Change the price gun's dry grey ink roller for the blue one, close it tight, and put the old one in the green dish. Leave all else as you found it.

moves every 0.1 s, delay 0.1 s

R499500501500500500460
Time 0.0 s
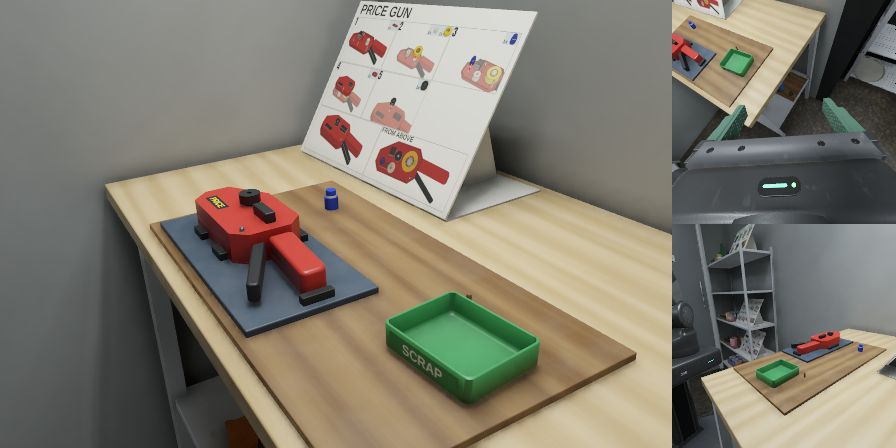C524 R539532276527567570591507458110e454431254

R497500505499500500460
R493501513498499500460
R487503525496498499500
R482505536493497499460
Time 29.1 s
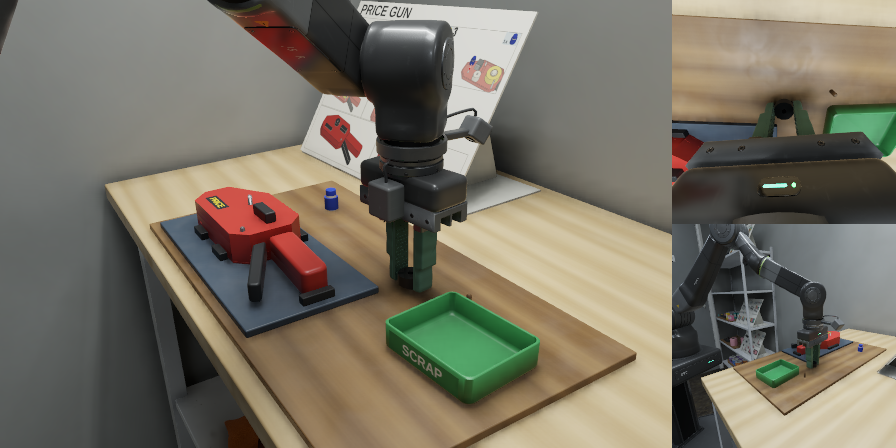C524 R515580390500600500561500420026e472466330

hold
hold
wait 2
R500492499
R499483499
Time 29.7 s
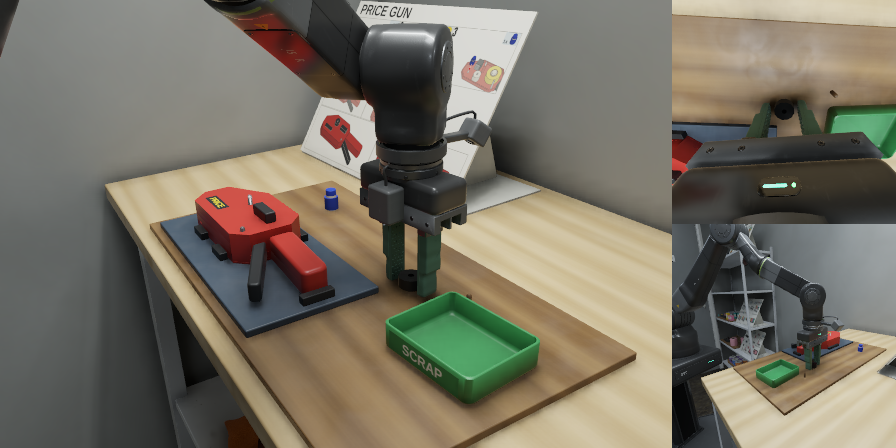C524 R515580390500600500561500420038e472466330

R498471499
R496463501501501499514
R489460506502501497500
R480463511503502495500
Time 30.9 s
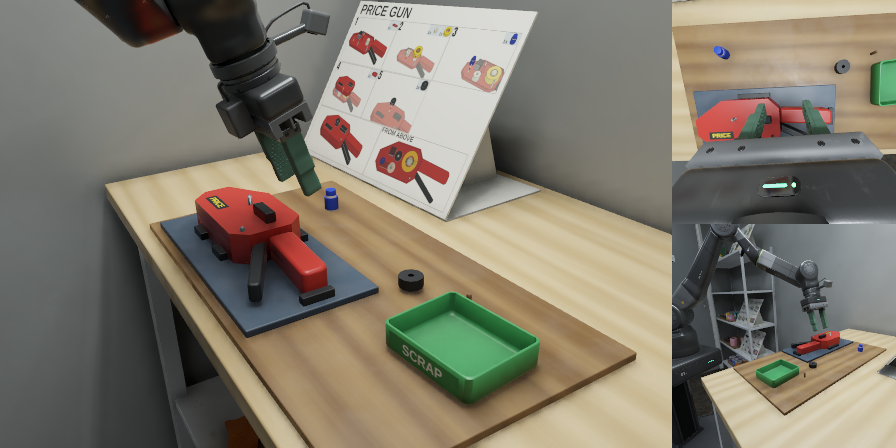C524 R483556410531593517552499415052e445454324

R484507508504501496500
R492510504
R498507500501500499500
hold
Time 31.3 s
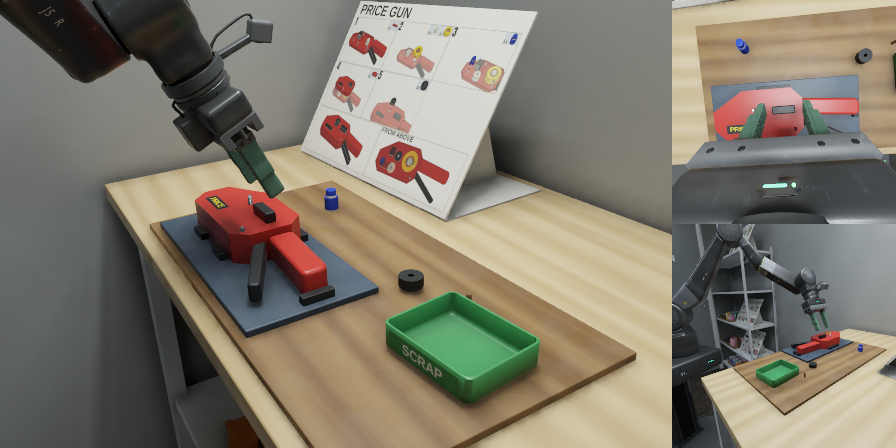C524 R475559416539590522550500414052e440457327

R500499499
R500499499
hold
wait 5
R500507499
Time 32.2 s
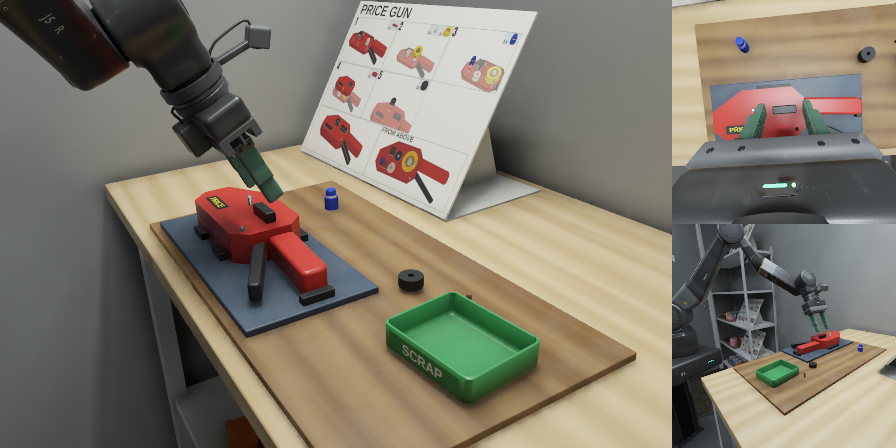C524 R475560416539589522550500413052e439457327

R500514499
R500515499
R500511498
R500508498
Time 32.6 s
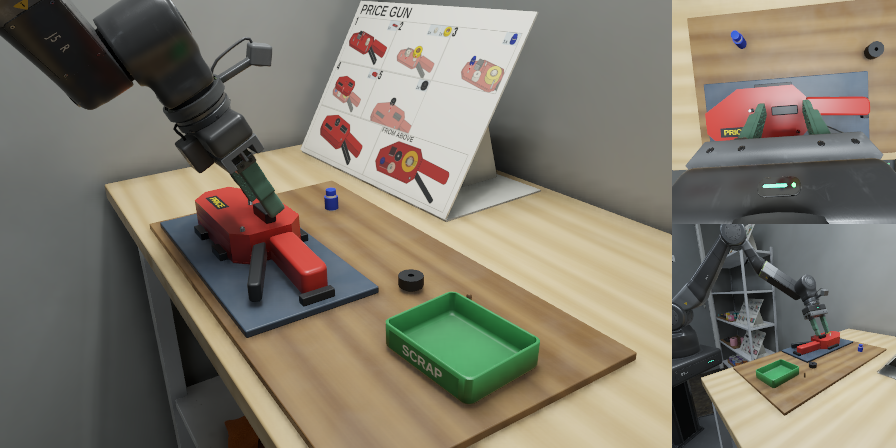C524 R475566416539589522550500413052e439459329

R500504498
R500501499
hold
R500499499501500500460
R501499499500500500460
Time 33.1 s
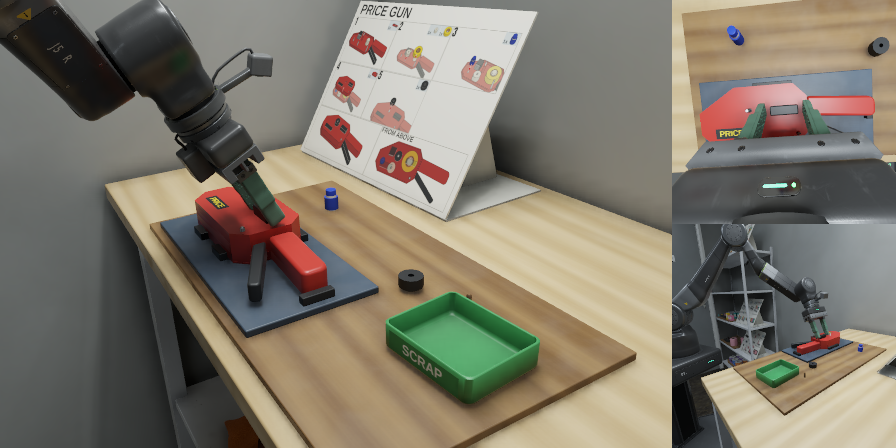C524 R474568416539589522550500413052e439460331

R501498499500500500460
R500499499
R500499498500500500460
R500499498500500500490
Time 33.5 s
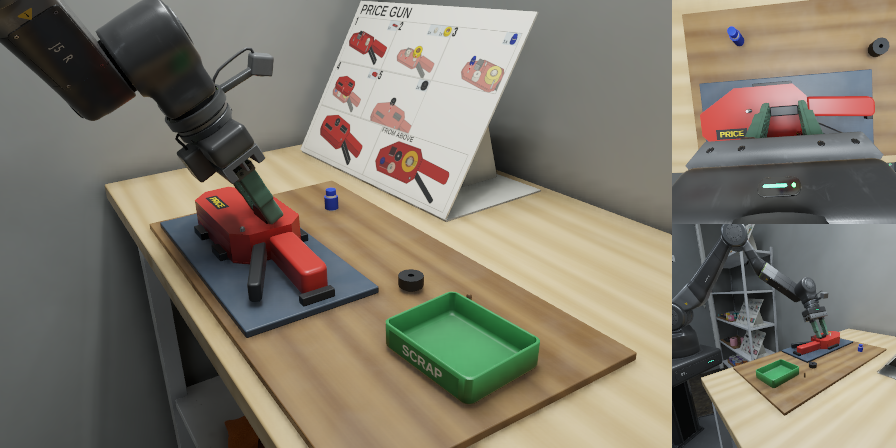C524 R475568416539589522550500413039e439460331

R500499499500500500490
R500499499500500500490
hold
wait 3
R500492498
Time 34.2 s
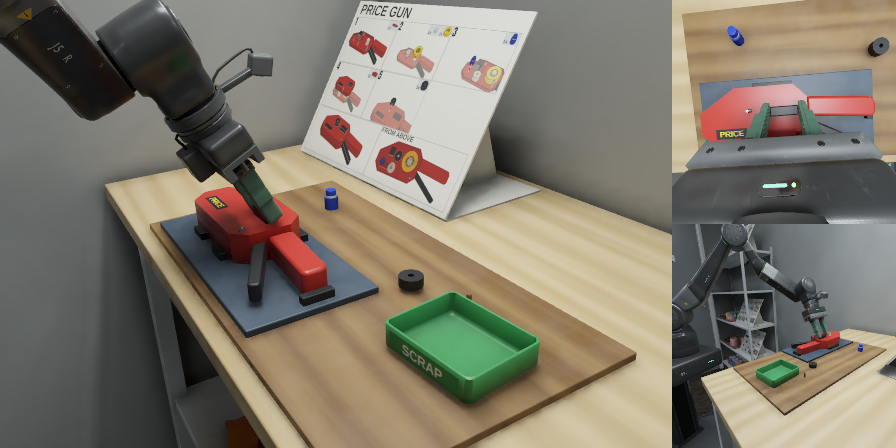C524 R475568416539589522550500413039e439460331

R500483498
R500473499
R501468499
R506471498
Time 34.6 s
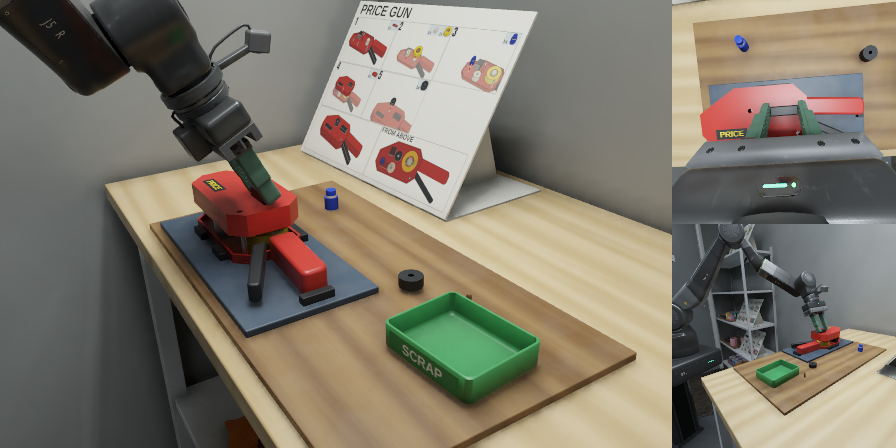C524 R475562416539589522550500413039e439458328

R512478497
R523487496
R535494494
R545498493
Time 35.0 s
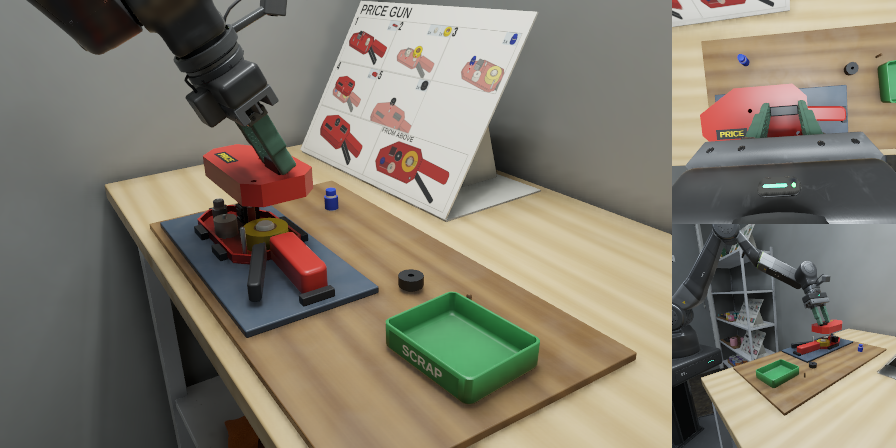C524 R482552415539589522550500413039e442454324

R550499492
R552499491
R549501492501501500500
R540507493
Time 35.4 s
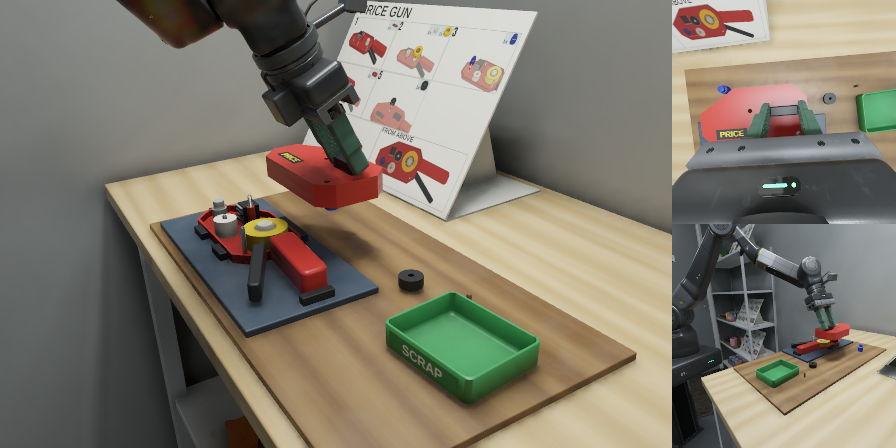C524 R503552411539589522550500413039e451454323

R530515494
R518524496
R509531498
R503528499
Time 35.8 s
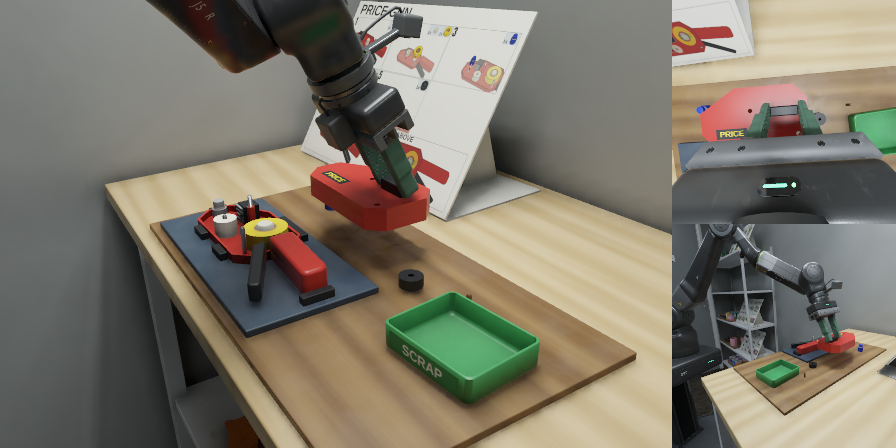C524 R514559410539589522549500413039e458457326

R501518499
R500508498
hold
hold
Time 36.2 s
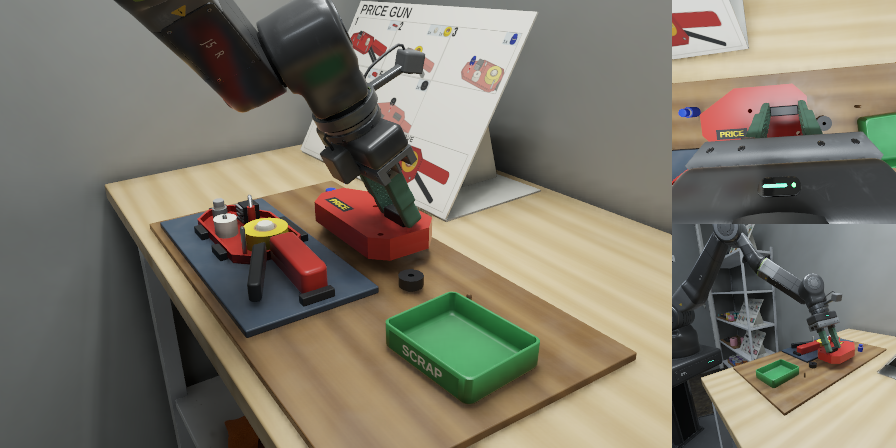C524 R515568409539589522549500413039e460461329

hold
R500503499
R500508499
R500510499500499500500
R501509499
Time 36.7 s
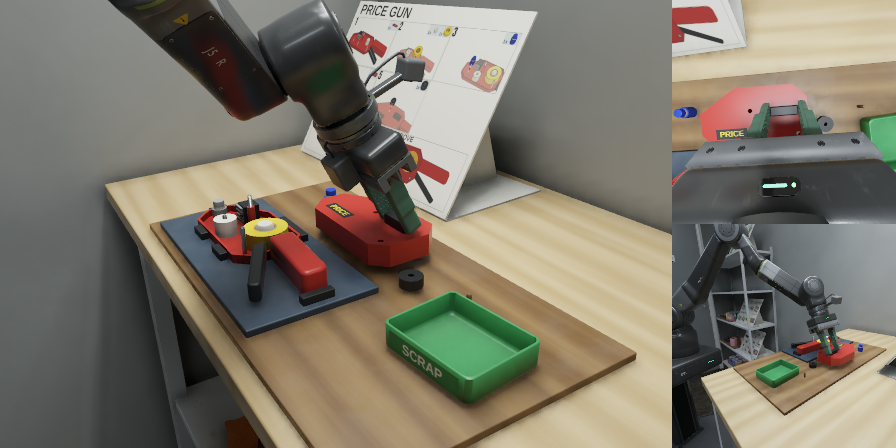C524 R515570409539589522549500413039e460462330

R501506499
R500503499500500500513
hold
hold
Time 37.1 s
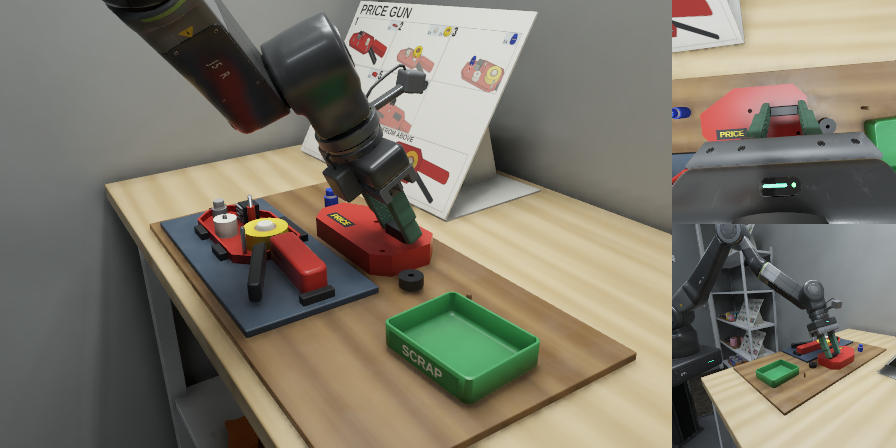C524 R515573410539589522550500413039e461464331

hold
hold
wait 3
R500492499
R499484499
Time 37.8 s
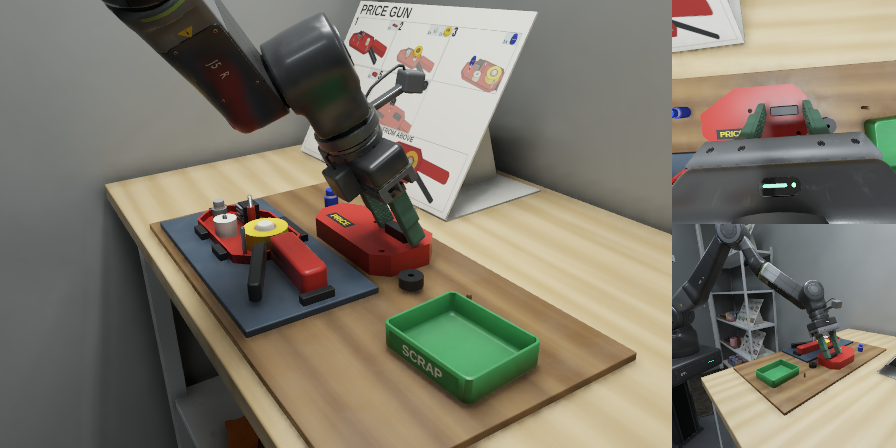C524 R515573409539589522550500413052e461464331

R496475500500499500500
R492471502500497500471
R482475507500494501500
R472482511500491501500
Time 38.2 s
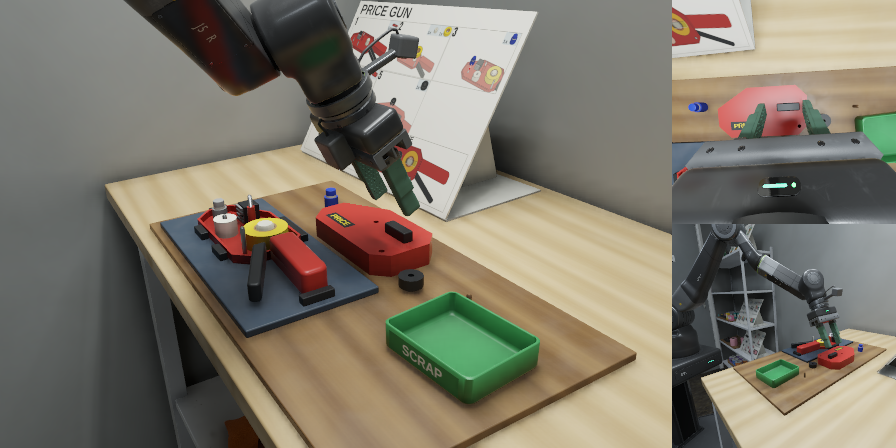C524 R512562411538589524553500415052e459460328

R460491516499487501500
R452496519499484501500
R448499521500483501500
R448499521501482500500
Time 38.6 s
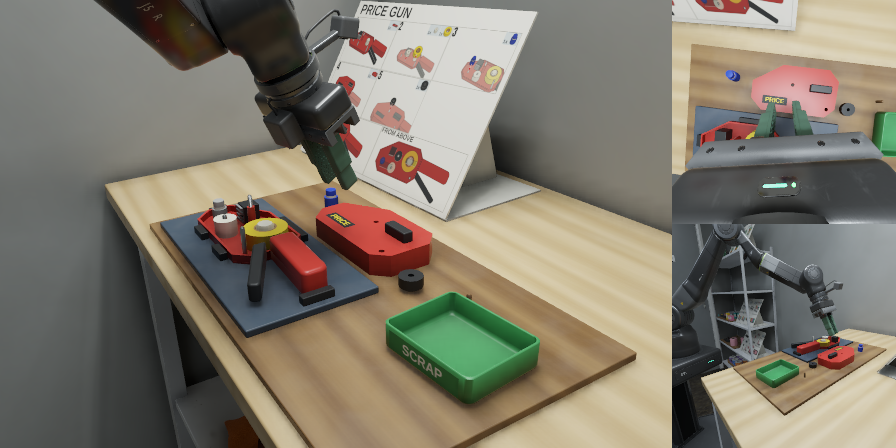C524 R495559419532590530569500427023e452458327

R448499521501482500500
R448499521501483500500
R449499521502483500500
R452500520502483499500
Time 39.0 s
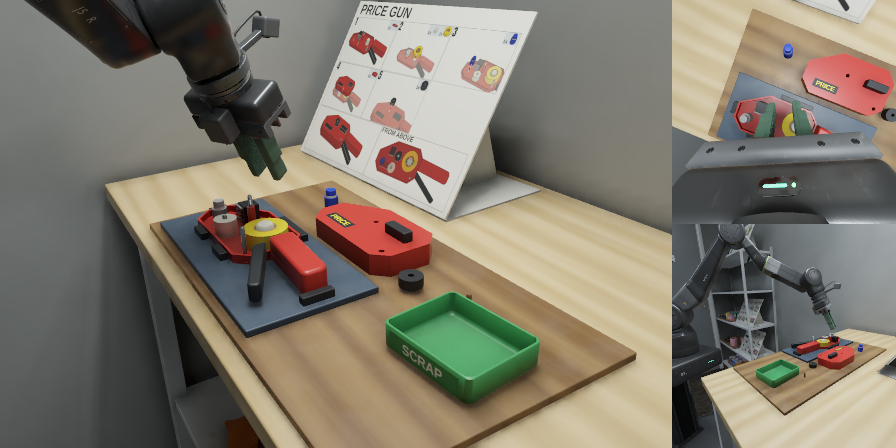C524 R472559429523590538585500447023e443459329

R461503515502487499500
R471507511502491500500
R484511506501494500500
R493513502
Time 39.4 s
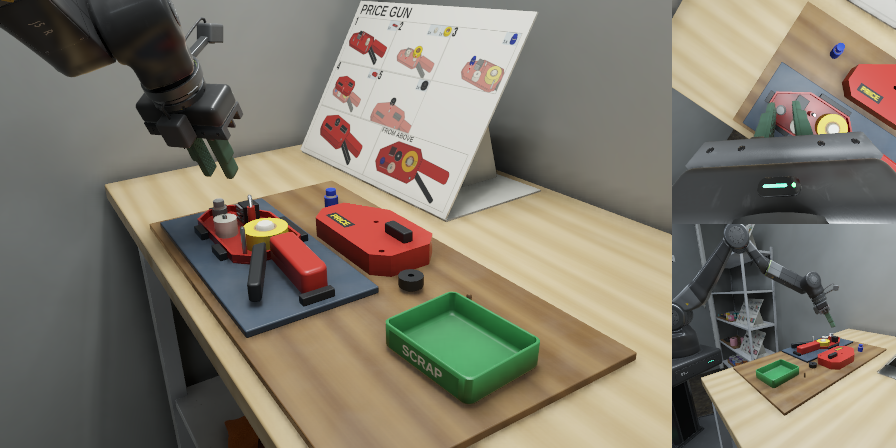C524 R457562436517588544593500463023e437462332

R498508499
hold
R500499498
hold
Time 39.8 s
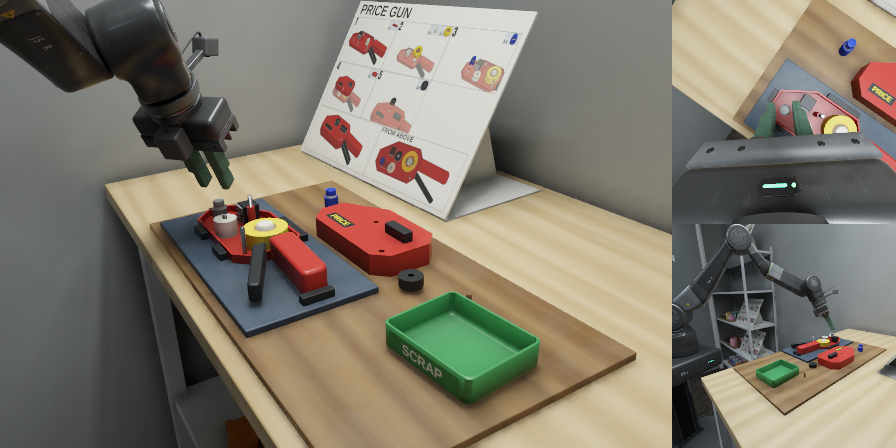C524 R456565436517588544593500464023e436463334

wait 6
R501506499
R501513499
R501515499
R500511499
R500507498
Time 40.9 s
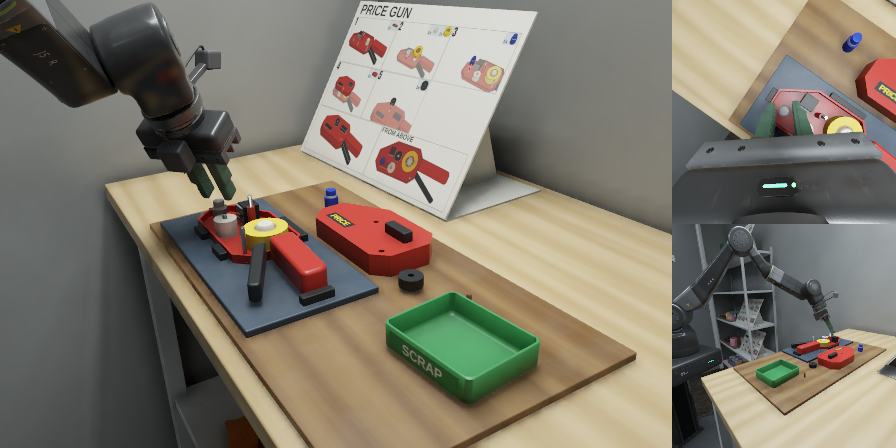C524 R456569436517588544593500464023e436465336

R500504498
R500501499
hold
hold
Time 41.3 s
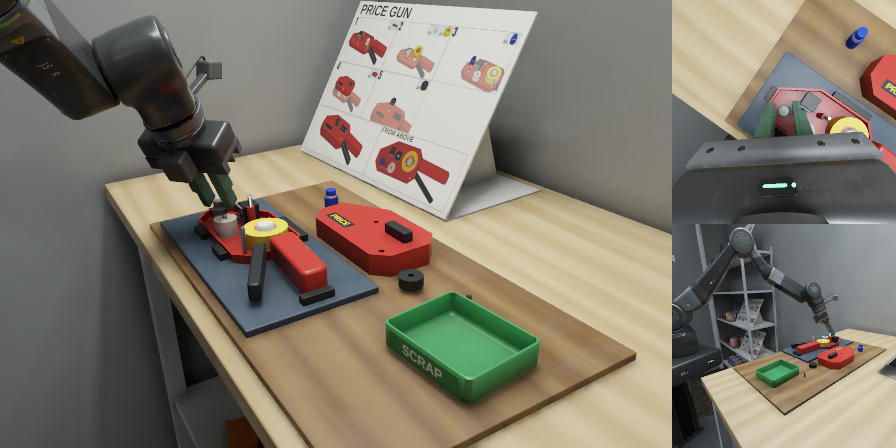C524 R456572436517588544593500464023e436466337

R500499498500499500477
hold
hold
hold
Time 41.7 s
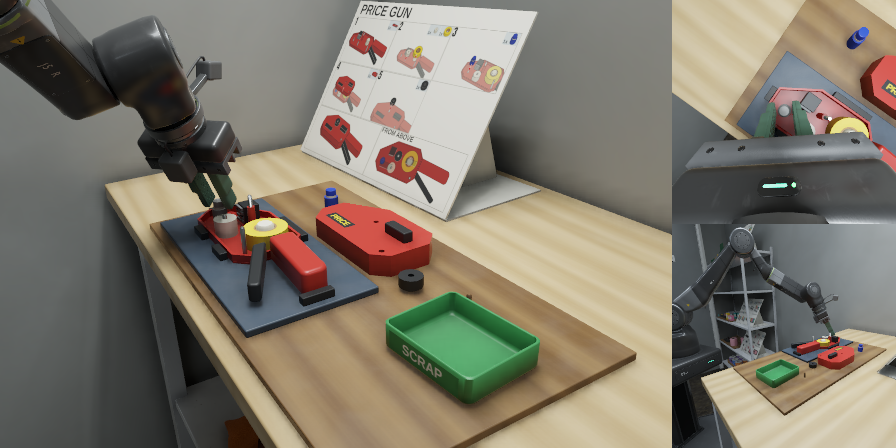C524 R456572436516588544594500465023e436466336

hold
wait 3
R500492499
R501483499
R501473498
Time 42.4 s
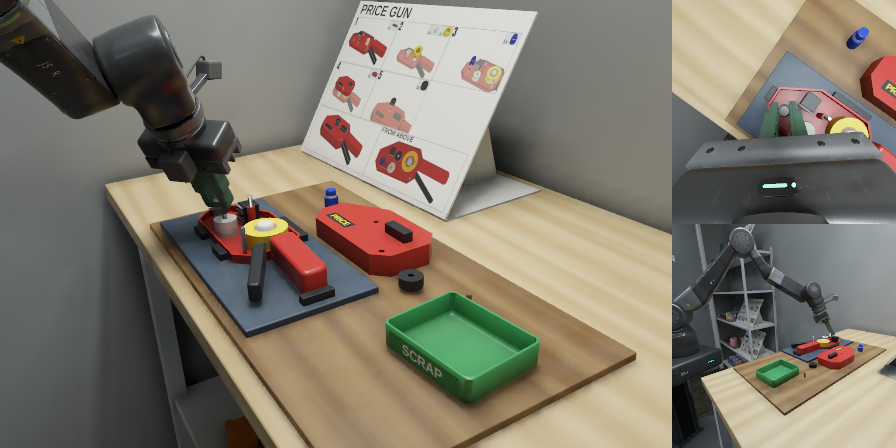C524 R456571436516588544594500465014e436466336

R503468496501501500500
R508470490500502500500
R514477483499504500500
R523486475499506501500
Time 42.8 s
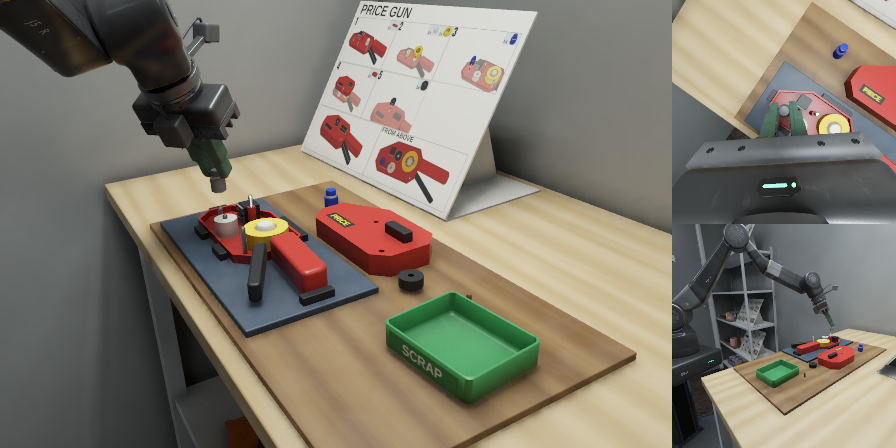C524 R457561435517588544593500464014e437460331

R530494467499507501500
R535498461500508500500
R537499459500509500500
R538499459499510500500
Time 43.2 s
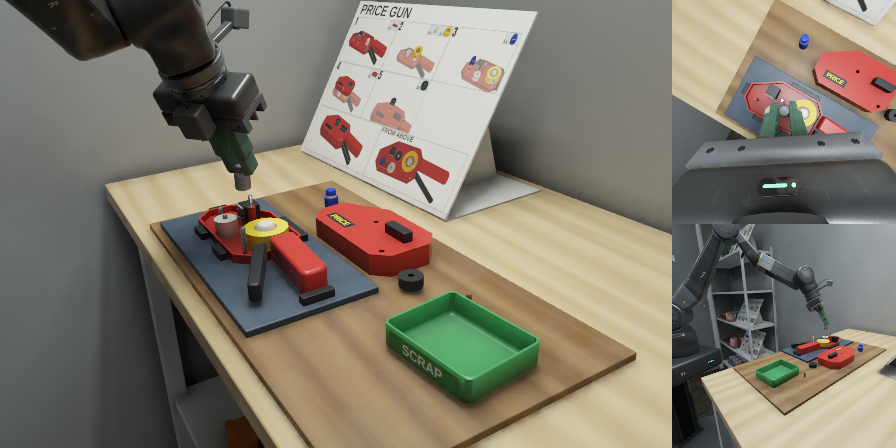C524 R467556424520589541590501456014e441453322

R538499459499510500500
R537499459499509500500
R537499458499509500500
R538499458500509499500
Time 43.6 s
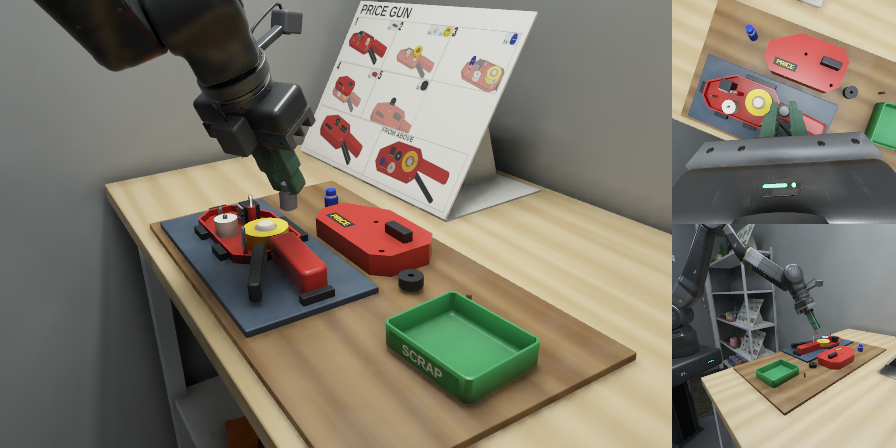C524 R483556406525589538583501444014e447447313

R538499459500509499500
R537499459500509499500
R537499459500510500500
R537499459500509500500
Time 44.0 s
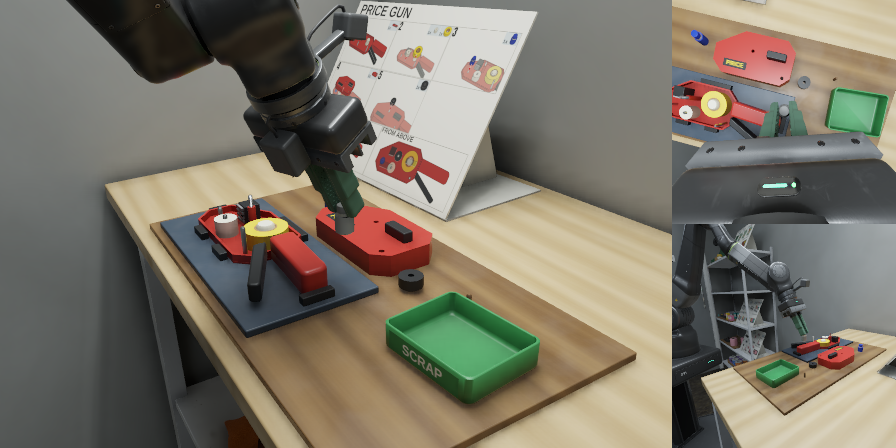C524 R501556386531589533574500432014e453443305

R537499459500509499500
R535501461500509499500
R532503465501508499500
R525510473501506499500
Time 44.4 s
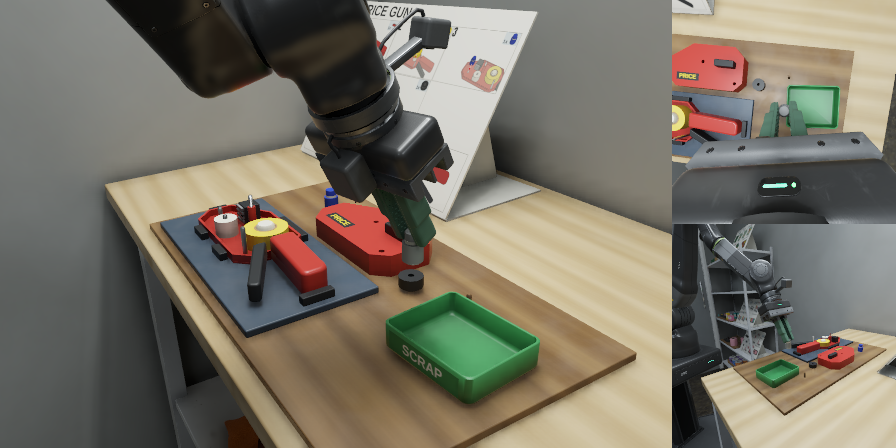C524 R516556369535589529564500423014e458440298

R516517481500504499500
R508519489
R503516495500501500500
R501509498
